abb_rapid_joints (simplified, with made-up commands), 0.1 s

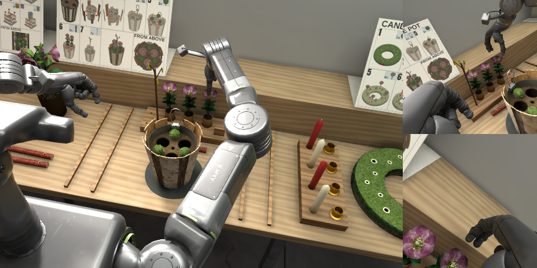R joints 106 23 -109 50 92 -57 30, 703 -206 1089, -1 1 -100, 100 0 -1, 66, tips 15 7 124, 24 87 125, 6 88 125, -9 40 66, -21 39 60. L joints 86 50 -56 125 75 -75 63, 419 87 1177, 4 -39 -92, -95 28 -16, 22, tips 15 -21 124, 15 -72 125, 6 -43 74, -10 -41 66, -21 -39 59. Torso joints 327. Base. Camera -194 -288 1796, 68 8 -73, 17 -98 6
T_ROB_R: MoveAbsJ [106.2,23.0,-108.6,50.0,92.3,-56.5,29.7], v10, fine, tool0;
T_ROB_R: g_MoveTo 65.6;
T_ROB_R: Set_thumb [14.9,6.7,124.0];
T_ROB_R: Set_index [23.7,86.9,125.2];
T_ROB_R: Set_middle [6.2,87.6,124.9];
T_ROB_R: Set_ring [-9.5,40.1,66.1];
T_ROB_R: Set_little [-20.9,39.2,59.6];
T_ROB_L: MoveAbsJ [85.7,50.0,-56.1,125.1,75.2,-75.1,63.3], v10, fine, tool0;
T_ROB_L: g_MoveTo 22.0;
T_ROB_L: Set_thumb [15.0,-20.9,124.2];
T_ROB_L: Set_index [15.2,-72.3,125.3];
T_ROB_L: Set_middle [6.4,-43.4,74.0];
T_ROB_L: Set_ring [-9.8,-40.7,66.3];
T_ROB_L: Set_little [-21.0,-38.7,59.3];
Set_torso [327.1];
Set_base [0.0,0.0,0.0];

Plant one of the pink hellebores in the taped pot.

T_ROB_R: MoveAbsJ [105.9,22.3,-108.9,48.9,91.6,-56.2,29.9], v50, fine, tool0;
T_ROB_R: Set_thumb [15.0,6.5,124.0];
T_ROB_R: Set_index [23.7,87.1,125.2];
T_ROB_R: Set_middle [6.3,88.1,124.9];
T_ROB_R: Set_ring [-9.5,40.1,66.0];
T_ROB_R: Set_little [-20.6,39.1,59.6];
T_ROB_L: MoveAbsJ [85.6,50.0,-56.1,125.2,75.3,-75.0,63.3], v10, fine, tool0;
T_ROB_L: g_MoveTo 21.7;
T_ROB_L: Set_thumb [14.9,-21.0,124.3];
T_ROB_L: Set_index [15.2,-72.7,125.4];
T_ROB_L: Set_middle [6.4,-43.5,74.2];
T_ROB_L: Set_ring [-9.8,-40.8,66.4];
T_ROB_L: Set_little [-20.7,-38.6,59.2];
Set_base [0.1,0.0,0.0];
